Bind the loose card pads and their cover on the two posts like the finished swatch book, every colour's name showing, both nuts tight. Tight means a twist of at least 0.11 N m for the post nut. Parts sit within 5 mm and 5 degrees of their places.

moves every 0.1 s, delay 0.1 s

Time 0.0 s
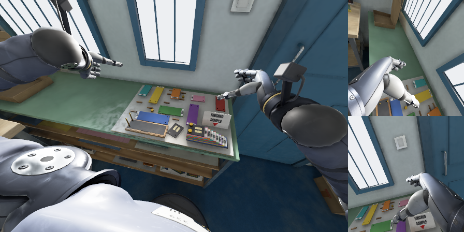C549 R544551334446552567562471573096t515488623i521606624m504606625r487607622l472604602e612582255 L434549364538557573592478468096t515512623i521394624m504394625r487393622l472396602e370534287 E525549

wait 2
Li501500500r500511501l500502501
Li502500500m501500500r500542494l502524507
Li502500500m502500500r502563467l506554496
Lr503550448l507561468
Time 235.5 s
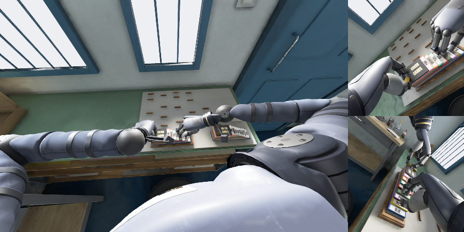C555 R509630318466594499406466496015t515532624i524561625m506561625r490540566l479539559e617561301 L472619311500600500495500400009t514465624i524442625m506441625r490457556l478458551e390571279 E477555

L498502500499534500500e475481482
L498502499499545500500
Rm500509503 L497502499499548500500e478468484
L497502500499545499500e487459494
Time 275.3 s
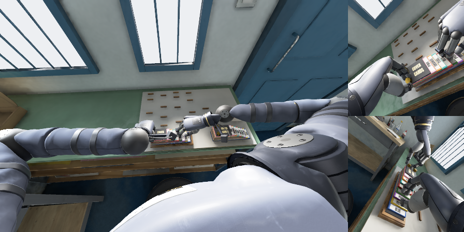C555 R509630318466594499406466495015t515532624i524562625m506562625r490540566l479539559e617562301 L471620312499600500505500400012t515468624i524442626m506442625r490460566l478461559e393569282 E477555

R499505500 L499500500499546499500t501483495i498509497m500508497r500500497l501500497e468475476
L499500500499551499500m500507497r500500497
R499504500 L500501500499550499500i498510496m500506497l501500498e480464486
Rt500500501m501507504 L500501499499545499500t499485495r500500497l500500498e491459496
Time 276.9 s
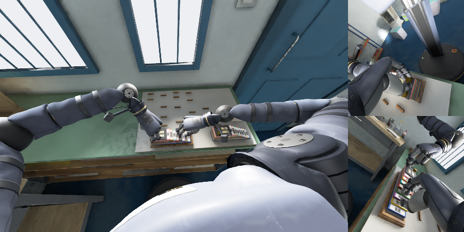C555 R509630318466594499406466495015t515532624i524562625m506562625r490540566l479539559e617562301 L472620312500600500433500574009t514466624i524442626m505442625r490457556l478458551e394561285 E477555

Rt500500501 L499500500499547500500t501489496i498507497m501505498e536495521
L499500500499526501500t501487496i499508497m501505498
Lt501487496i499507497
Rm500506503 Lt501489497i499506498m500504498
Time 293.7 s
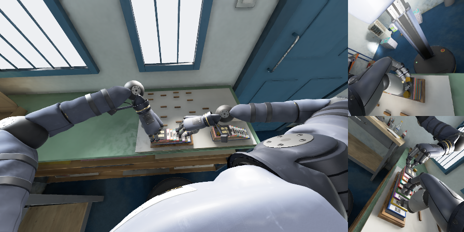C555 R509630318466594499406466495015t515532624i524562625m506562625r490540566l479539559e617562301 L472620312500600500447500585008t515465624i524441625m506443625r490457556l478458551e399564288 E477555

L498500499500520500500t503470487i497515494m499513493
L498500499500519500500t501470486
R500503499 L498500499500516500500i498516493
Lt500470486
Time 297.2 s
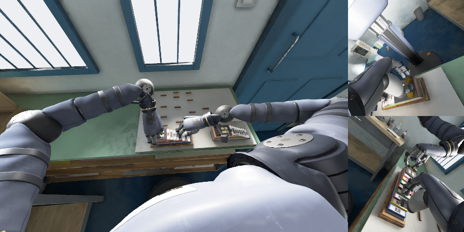C555 R509630318466594499406466495015t515532624i524562625m506562625r490540566l479539559e617562301 L472620312500600500477500597024t515472624i524434626m506433625r490459565l479460559e407563292 E477555

L498499499499470500500
L498499499499471499500t500501500
Ri500500499 L499500500500479499500t501499500e483501489
L500500500500489500500t501499500
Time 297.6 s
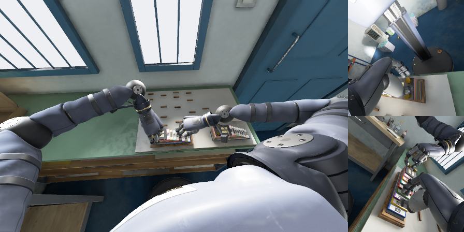C555 R509630318466594499406466495015t515532624i524561626m506561625r490540566l479539559e617562301 L472620311500600499446501584025t514474624i524434626m506433625r490460566l478461559e400565288 E477555

Rm500506503
hold
hold
Lt500496500i500505500m500504500
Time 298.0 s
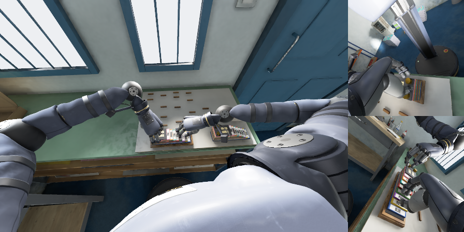C555 R509630318466594499406466495015t515532624i524562625m506562625r490540566l479539559e617562301 L472620311500600500438500579025t515473624i524434626m506433625r490460566l478461559e398565286 E477555

R500504500 L499501501t500495500m500505500
Li500506500m500505500
Lt500496500i500506500m500505500
Rm501506502 Lt500496500i500506500m500505500
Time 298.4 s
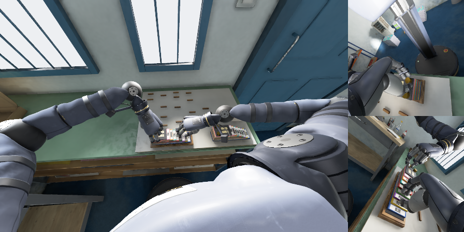C555 R509630318466594499406466495015t515532624i524562625m506562625r490540566l479539559e617562301 L471620311500600500439500579015t515469624i524439626m506438625r490460566l478461559e398565286 E477555

Lt500501500i500506500m500505500
Lt501494498i499503498m500503498
Lt502482494i498508497m499508496r500499498l501499498
Lt503471488i497512494m499512493r500500497
Lt503469487i497514494m499513493r500500497l501499497
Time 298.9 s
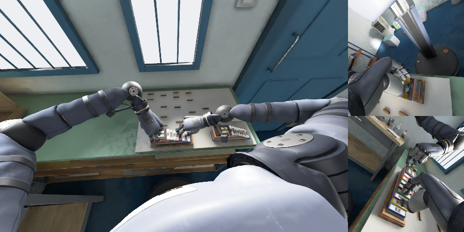C555 R509630318466594499406466495015t515532624i524562625m507562625r490540566l479539559e617562301 L472620311500600500439500579010t515467624i524443625m506441625r490460565l478461559e398565286 E477555

Rm500505503 Lt502478491i498511495m500510495r500500497
Lt501480493i498510496m500509496r500500497l500500498
Lr500500497l500500498
Lr500500497l500500498
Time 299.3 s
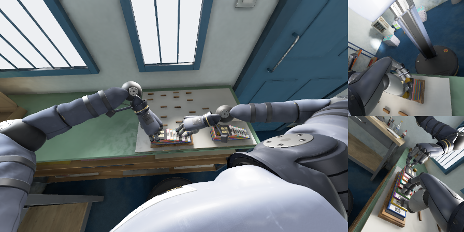C555 R509630318466594499406466495015t515532624i524562625m506562625r490540566l479539559e617562301 L471620312500600500439501579008t516466624i524443625m506441625r490460561l479460556e398565286 E477555

Ll500499498
Lr500499497l500499498
hold
L500499500l500499498
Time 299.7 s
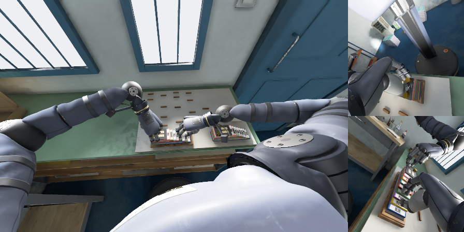C555 R509630318466594499406466495015t515532624i524562625m506562625r490540566l479539559e617562301 L471620311500600500439501579009t516466624i523443625m506442625r490459558l478459553e398565286 E477555

hold
Lt500480492r500499499
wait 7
L500499501500508500500
L500500502501517500500
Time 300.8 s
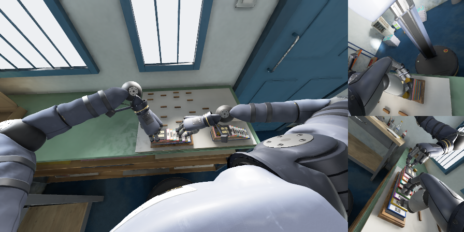C555 R509630318466594499406466495015t515532624i524562625m506562625r490540566l479539559e617562301 L471620311500600500440501580008t515466624i523443625m506441625r490458556l478458551e398565286 E477555

R500505500 L500500502501521500500t500479492m500510495r500499499
L500500501501521500500t499476490i498513495m500511494
R500504500m500506503 L500500501500519500500t499473489i497515494m500512494
L499500501500516500500t499472488i497516494m499513494e512494508
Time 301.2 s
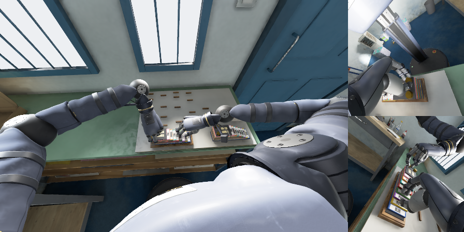C555 R509630318466594499406466495015t515532624i524562625m506562625r490540566l479539559e617562301 L472620312501600501466500594008t516466624i524442625m506442625r490457556l478458551e403565290 E477555

L499500501500510501500
Li496516493
Rm501506503 L500500500500501500500
R500503500
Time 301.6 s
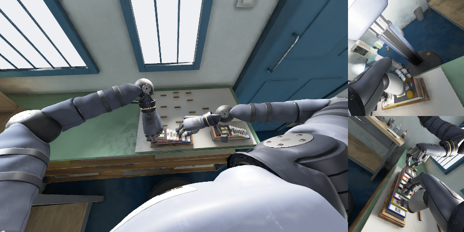C555 R509630318466594499406466495015t515532624i524562625m506562625r490540566l479539559e617562301 L471620312500600500477500597007t517464624i524443625m504442625r490457556l478458551e407563292 E477555

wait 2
Lt498480492i498512496m501510495
Rm500506502 Lt499493498i500504499m501504499
Lt500501500i500499500m500499500
Lt500502500i499498500m499498500
Lt499503500i499497500m499497500
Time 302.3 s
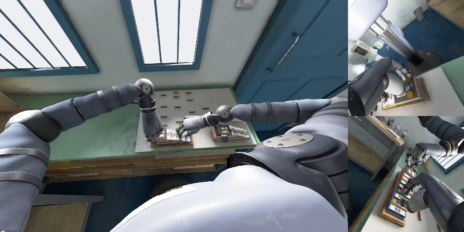C555 R509630318466594499406466495015t515532624i524562625m506562625r490540566l479539559e617561301 L471620312500600500477500597010t517466624i524441626m505441625r490457556l478458551e407563292 E477555

R499504500m500505502 Lt499504500i499496500m500496500
Lt499506500i500493499m501494500r500502504l501502502
Lt499504500m502495500r500501503l500501503
Li501497500r500502507l501502506
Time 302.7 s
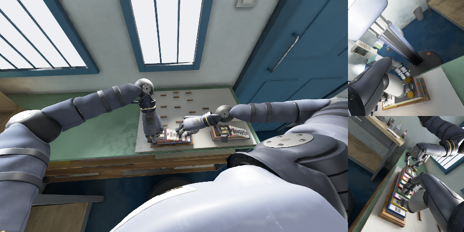C555 R509630318466594499406466495015t515532624i524562625m506562625r490540566l479539559e617562301 L472620312500600500478500597021t516471624i523435625m505435625r490459558l478459552e407563292 E477555

Lt499501500r500501504l500500504
Ll500500502
Lr500500502l500500502
hold
Lr500500502
R499504500 Lr500500502l500500501
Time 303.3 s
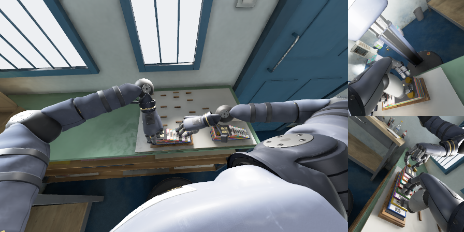C555 R509630318466594499406466495015t515532624i524562625m506562625r490540566l479539559e617562301 L472620312500600500477500597024t515473624i524433626m506433625r490460564l478460558e407563292 E477555

Rm501505503
hold
Ll501501501
Rm500505503
L500500500500491500500
L501501500500475500500
L500501500500469500500
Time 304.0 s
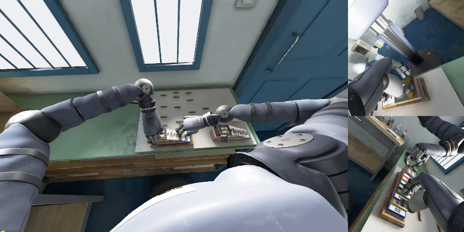C555 R509630318466594499406466495015t515532624i524562625m506562625r490540566l479539559e617562301 L472620312500600500473500596024t515473624i524433626m506433625r490460566l479461560e406563292 E477555

L499500500500474500500
Rm500506503 L500499501500483499500e487499492
L500500501
Rm500507503
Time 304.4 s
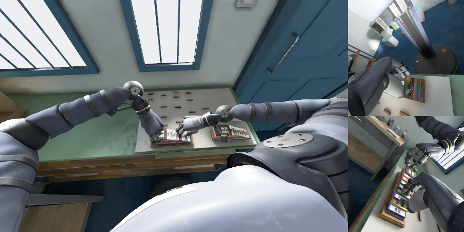C555 R509630318466594499406466495014t515532624i524561625m506561625r490540566l479539559e617562301 L472620312500600501439500579024t515473624i524433626m506433625r490460566l479461560e399565287 E477555

L500501501500500500500
hold
L499500500
L499500500t500496500i500506500m500505500
hold
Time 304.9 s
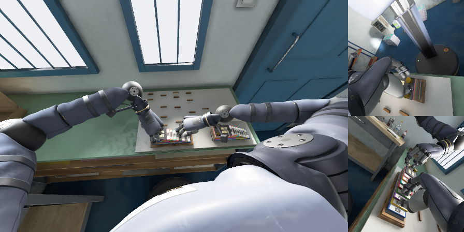C555 R509630318466594499406466495015t515532624i524562625m506561625r490540566l479539559e617562301 L472620312500600500438500579024t515473624i524434626m506433625r490460566l479461560e398565287 E477555

Rm501507503 Lt500496500i500506500m500505500
Lt500496500i500506500m500505500
Li500506500m500505500
Lt500501500i500501499m500505500
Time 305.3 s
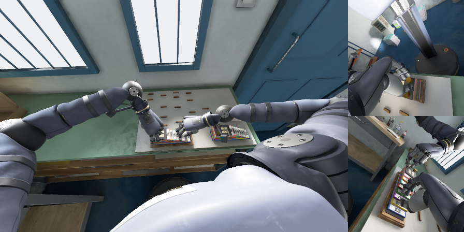C555 R509630318466594499406466495015t515532624i524562625m506561625r490540566l479539559e617562301 L472620312500600500438500579013t515469624i524440626m506440625r490460566l479461560e398565287 E477555

R500504499 Lm500505500
Lm500503500
Rm500507503 Lt501487497i498509498m500505497r500500499l500500499
Lt502478493i497514496m500508494r500500497l500500497
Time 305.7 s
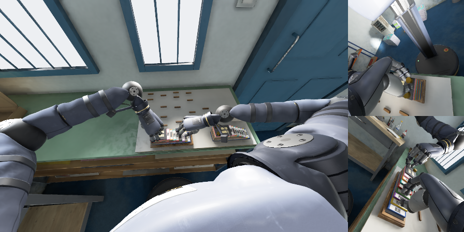C555 R509630318466594499406466495015t515532624i524562625m506562625r490540566l479539559e617562301 L472620312500600500438500579013t515470624i524440625m506444626r490460566l479461560e398565287 E477555

Lt501480493m500508495l501500497
Lt503479492i498514495m499509495r500500497
Lm499509496r500500497l501499497
hold
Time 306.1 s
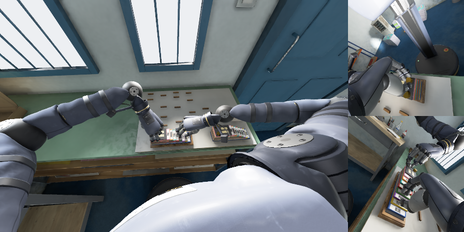C555 R509630318466594499406466495015t515532624i524562625m506562625r490540566l479539559e617562301 L472620312500600500438500579008t514467624i525442626m506445625r491460562l480461557e398565287 E477555

Li496513495r500500497l500500498
Lr499500497l500500498
hold
hold
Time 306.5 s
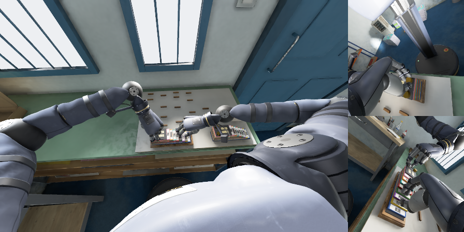C555 R509630318466594499406466495015t515532624i524562625m506562625r490540566l479539559e617562301 L472620312500600500438500579008t514466624i525442626m506445625r490460559l479460553e398565287 E477555

Lt504480493m500508496r500499498l500499499
hold
hold
Li496514495r500498499l500499499
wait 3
Rm501507502
hold
hold
L498500500500506500500
Rm501506503 L498500500500515500500
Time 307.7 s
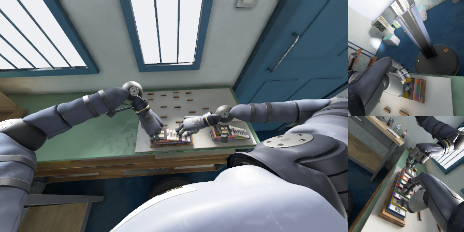C555 R509630318466594499406466495015t515532624i524562625m507563625r490540566l479539559e617562301 L472620312500600500438500579008t515467624i524442626m506445625r490458556l478458551e398565287 E477555

L498500500499520500500t505479492i497516493r499499500
L498500500499521501500t504479492
Rm500505503 L497500500500520501500m500506497
L497500500500518500500t501476491i497518493m500507497
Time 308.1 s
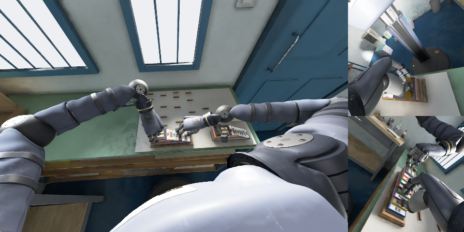C555 R509630318466594499406466496016t515532624i524562625m507563625r490540566l479539559e617562301 L472620312500600499461501592008t517466624i524442626m506446624r490457556l478458551e403565290 E477555

L497500500500512500500t501474489i496520492m500508496
Lt500472488i495521491m500508496
Rm500504503
Lt499473488
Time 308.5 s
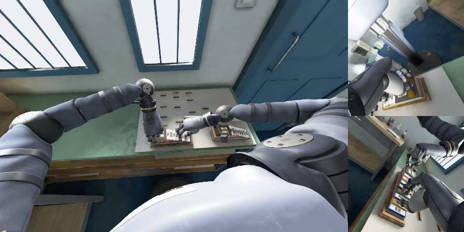C555 R509630318466594499406466495015t515532624i524562625m506563625r490540566l479539559e617562301 L472620312500600500477500597007t519466624i522440626m506446625r489457556l478458551e407564292 E477555

Li502523490
Rm500505502
Lt497472488i503524490m500507496
hold
R499504500 L499500500500500500500
Lt496472488
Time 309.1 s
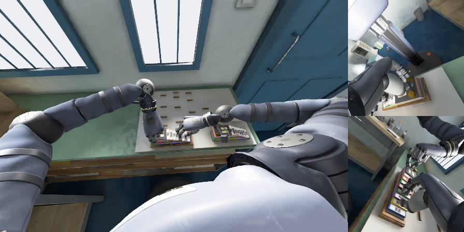C555 R509630318466594499406466495015t515532624i524562625m506562625r490540566l479539559e617562301 L472620312500600500478500597008t518466624i519440626m505447624r489457556l478458551e407564292 E477555

Rm501504502
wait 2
Lt497485495i501514495m500503498
Lt501500500i500501500m500501500
Lt500501500i499498500m500498500
Lt500502500i498497500m500497500
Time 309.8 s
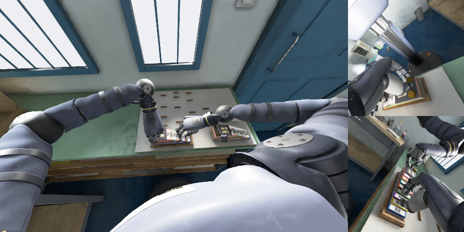C555 R509630318466594499406466495015t515532624i524562625m507562625r490540566l479539559e617562301 L472620312500600500477501597009t518467624i520439627m505447624r489457556l478458551e408565292 E477555

R499505499 Lt499503500i499497500m500496500
Lt498507499i500494499m500489500r500501502l500501501
Rm500505503 Lt498505500i501496499m501487501r500500504l500501504
Lt498502500i503498499m501491501r500501504l500501503
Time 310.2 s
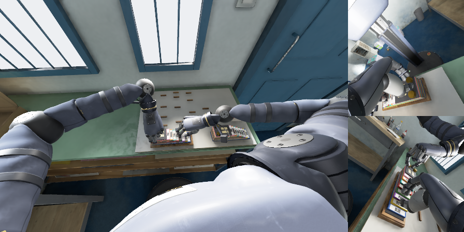C555 R509630318466594499406466495015t515532624i524562625m507561625r490540566l479539559e617562301 L472620312500600500478500597018t518471624i519435626m505441624r490457557l478459551e408564292 E477555

R500505500 Lm501497501l501501505
Ri500501501m500506503 Lt498499500i503501500m500501500r501503504l501501504
R500504500 Lr501502504l501501504
Li502500500r500501504
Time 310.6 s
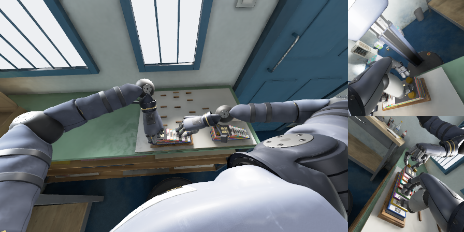C555 R509630318466594499406466495015t515532624i524562625m506561625r490540566l479539559e617562301 L472620312500600500478500597025t516473624i522433626m506433625r490459561l478460557e408564292 E477555

Li501500500
Lr500500502l500500501
hold
Rm500506503
Ri500500499
L498501501500491500500
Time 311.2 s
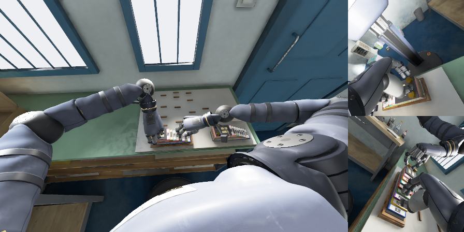C555 R509630318466594499406466495015t515532624i524562626m506562625r490540566l479539559e617562301 L472620312500600500478500597024t515473624i524433626m506433625r490460566l479461560e408564292 E477555

L496501501501475501500
L495500500501469501500
Ri500500501 L496499500500474500500e479501487
L499500500500483499500e486500491
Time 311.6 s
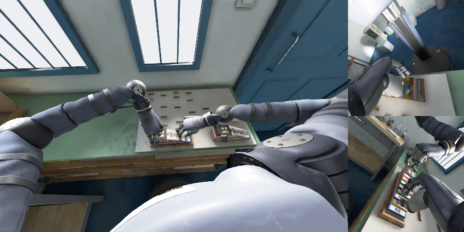C555 R509630318466594499406466495015t515532624i524562625m506561625r490540566l479539559e617562301 L471620312499600501447499585024t515473624i524433626m506433625r490460566l479461560e401566288 E477555

hold
Rm501507503
hold
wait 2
Lt500497500i500505500m500504500
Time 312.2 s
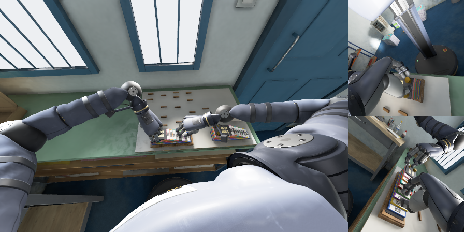C555 R509630318466594499406466495015t515532624i524562626m506562625r490540566l479539559e617562301 L471620312500600501438499579024t515473624i524433626m506433625r490460566l479461560e397566286 E477555

Lt500496500i500506500m500505500
Lt500496500i500506500m500505500
Rm500507502 Lt500496500i500506500m500505500
Li500506500m500500499
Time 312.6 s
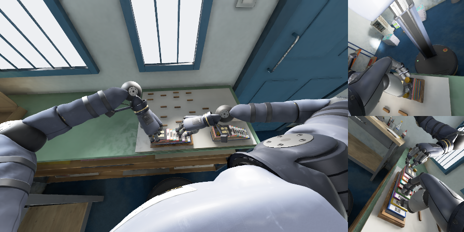C555 R509630318466594499406466495015t515532624i524562626m506562625r490540566l479539559e617562301 L471620312500600501439499579015t515469624i524439626m506438626r490460566l479461560e397566286 E477555

Lt500497500i500507499m500499499
Lt500501500i500503499m500502499
Lt501490497i498506497m500507498r500499498l500500499
Lt502483494i497509496m500510497r500500497l501500497
R499505500 Lt502481493i497511496m500511496
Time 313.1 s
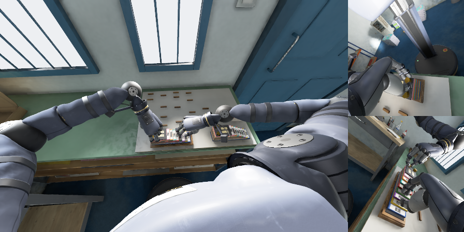C555 R509630318466594499406466496015t515532624i524562626m506562625r490540566l479539559e617562301 L471620312500600500439499579010t515466624i524443625m506439625r490460565l478461559e397566286 E477555

Ri500500499 Lt502480492i498512495m499512495r500500497l501499497
R500504500 Lt501482493i498511496m499511495r500500497l501500497
Ll500500498
Rm501506503 L499500501r500500497l500500498
R499505500
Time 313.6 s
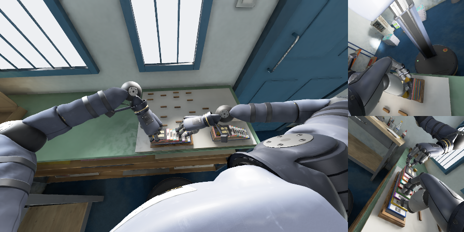C555 R509630318466594499406466495015t515532624i524562625m506562625r490540566l479539559e617562301 L471620312500600500439499579008t516465623i524444625m506440625r491460561l479461555e397566286 E477555

Ri500500501 Lr499500497l500499498
Lr499499498l500499498
Rm500506504
Lt501480492i497512495m500512495r500499499l500499499
Lr500499499l500499499
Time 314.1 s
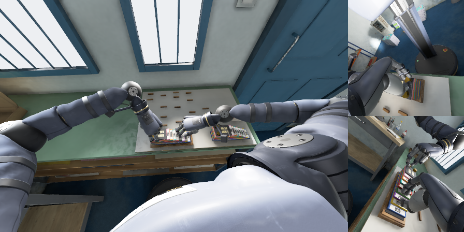C555 R509630318465594499406466495015t515532624i523561626m506562625r490540566l479539559e617562301 L471620312500600500439499579008t516465623i524444625m506440625r490459557l478459552e397566286 E477555

Lt501481493m500511495
Lt501479491i497513495m499513494r500499499
Lt501476489i497514494m499514493r500498499
R500505500 Lt501474489i497515494m499515493
hold
Rm500507503 Lt501478491i497513495m501513494
Lt502475489i497513494m501515492
L501500502500505500500
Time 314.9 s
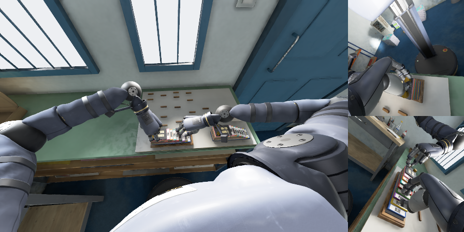C555 R509630318466594499406466495015t515532624i523561626m506561625r490540566l479539559e617562301 L471620312500600500439499579006t515464623i524446625m505440625r490457556l478458551e397566286 E477555

L502500502499513500500
L502500502499518500500i497511496m500517492
R500505500m501508503 L502500501500520500500
L502500501500520500500
